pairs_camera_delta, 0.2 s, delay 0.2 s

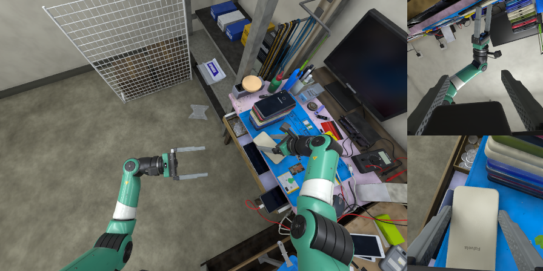R 274 29 671, -29 -2 96, 78 -58 22, 73. L -1 90 541, 100 -10 -1, -10 -99 9, 80. Base. Camera 663, 0 -36 -93

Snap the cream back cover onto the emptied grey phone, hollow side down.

R: position x=+0 y=+2 z=+5 grip=-6 | L: position x=+0 y=+0 z=+0 | base forward=+0 left=+0 turn_left=+0.0
